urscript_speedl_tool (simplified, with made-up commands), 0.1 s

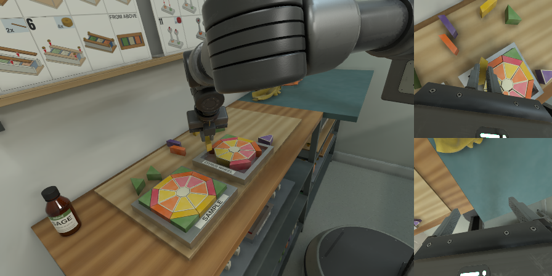R 485 146 1113, 0 100 0, 77 0 63, 110. L -30 328 617, -8 86 51, 99 0 15, 16. Base. Camera 420, -5 47 88, 100 10 0

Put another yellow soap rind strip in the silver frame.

right: speedl(in_tool([0.000, 0.000, 0.000, 0.00, 0.00, 0.00]), a=5)
right: rq_move(0)
left: speedl(in_tool([-0.070, 0.028, -0.019, 0.00, 0.00, 0.00]), a=5)
left: rq_move(222)
set_base([0.000, 0.000, 0.00])
